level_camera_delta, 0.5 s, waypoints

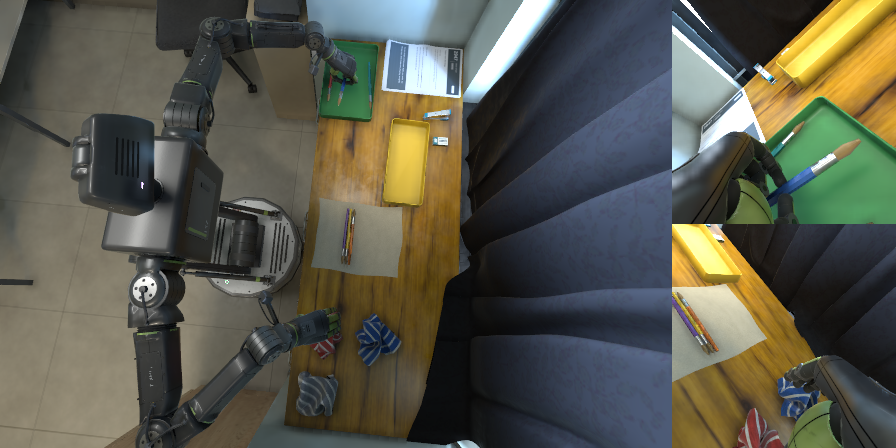R -63 970 -73, -1 100 0, 96 1 27, 96, tips 15 -12 123, 21 106 124, 4 106 125, -13 107 122, -28 104 102. L 28 1117 757, 1 100 1, -98 1 21, 1, tips 18 -35 106, 18 -57 107, 6 -45 65, -10 -41 58, -22 -41 53. Base. Camera 1922, 0 98 20, 100 0 0

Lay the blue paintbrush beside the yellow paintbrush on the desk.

R500500499 L506497296500497500499t500497499i501504498m500500500r500499499l501501501 B500500500
